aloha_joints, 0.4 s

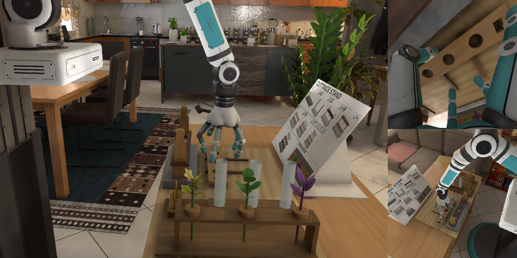R joints -13 54 101 0 26 12, 562 118 70, -1 0 -100, 100 1 -1, 95, tips 0 -56 147, 112 -36 129, 33 45 146, -33 45 147, -110 -35 132. Torso joints 830. Base. Camera 494 -875 475, -2 95 -32, 100 3 2
[-0.227, 0.943, 1.760, 0.006, 0.448, 0.214, 0.60, 0.000, -0.056, 0.147, 0.112, -0.036, 0.129, 0.033, 0.045, 0.146, -0.033, 0.045, 0.147, -0.110, -0.035, 0.132, 0.830, 0.000, 0.000, 0.000]

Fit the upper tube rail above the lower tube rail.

[-0.226, 0.972, 1.749, 0.009, 0.420, 0.200, 0.60, 0.000, -0.056, 0.147, 0.112, -0.036, 0.129, 0.033, 0.045, 0.146, -0.033, 0.045, 0.147, -0.114, -0.037, 0.128, 0.830, 0.000, 0.000, 0.000]
